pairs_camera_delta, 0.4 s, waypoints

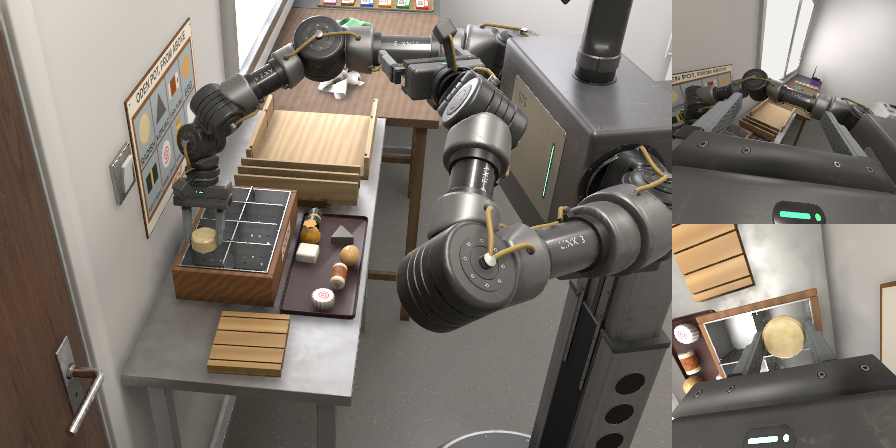R -273 27 1552, -4 93 36, -99 -7 9, 53. L 133 -264 1177, -25 -51 82, 97 -12 22, 110. Base. Camera 1068, 1 -81 -58

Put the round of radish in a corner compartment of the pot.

R: position x=+0 y=+24 z=+17 rotation rx=+0.0 ry=+0.0 rz=+0.1 grip=-2 | L: position x=+0 y=+0 z=+0 | base forward=+0 left=+0 turn_left=+0.0
